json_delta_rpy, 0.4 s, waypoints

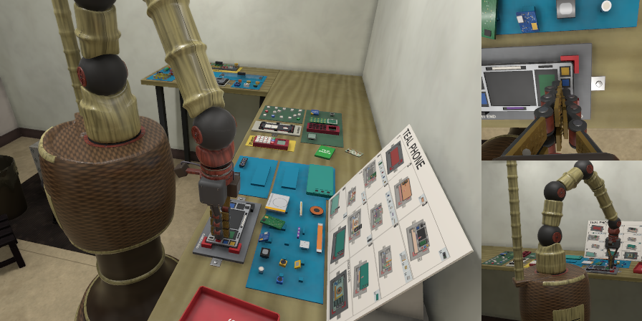R 172 -468 41, 5 5 -100, -67 -74 -7, 0. Camera -65 -991 577, 42 75 -51, 88 -48 2

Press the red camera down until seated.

{"arm": {"position": {"x": 3.9, "y": -8.5, "z": 11.5}, "rotation": {"roll": -0.4, "pitch": 0.4, "yaw": -8.0}, "grip": 0.15}}
